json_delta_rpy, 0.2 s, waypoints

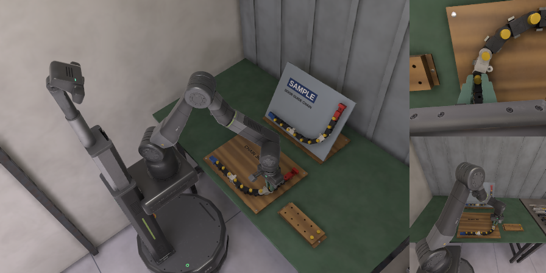R 351 -430 50, 0 0 -100, 1 100 0, 13. Base. Camera -203 -1047 1393, 29 59 -76, 80 -59 -15

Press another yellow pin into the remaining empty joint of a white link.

{"arm": {"position": {"x": 0.0, "y": 0.2, "z": -11.2}, "rotation": {"roll": 0.0, "pitch": -0.3, "yaw": -0.3}, "grip": 0.06}, "base": {"forward": 0.5, "left": -0.1, "turn_left": 0.0}}
